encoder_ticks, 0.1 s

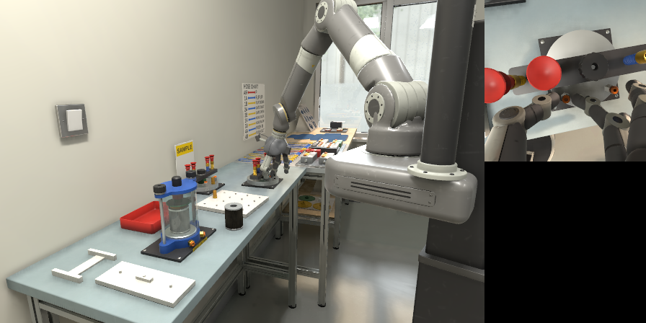R joints 34 42 10 105 -6 22 50, 626 -235 907, 29 -1 -96, 13 -99 5, 18, tips 0 -21 175, 30 102 173, 0 21 178, -30 103 172. Torso joints 827. Base. Camera -173 772 1257, 67 -71 -22, -73 -69 -3
2430,2526,2165,3237,1982,2293,2618,18,0,-21,175,30,102,173,0,21,178,-30,103,172,827,0,0,2048

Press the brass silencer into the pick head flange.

2430,2527,2165,3237,1982,2293,2618,24,0,-24,175,30,119,161,0,23,178,-30,120,161,827,0,0,2048
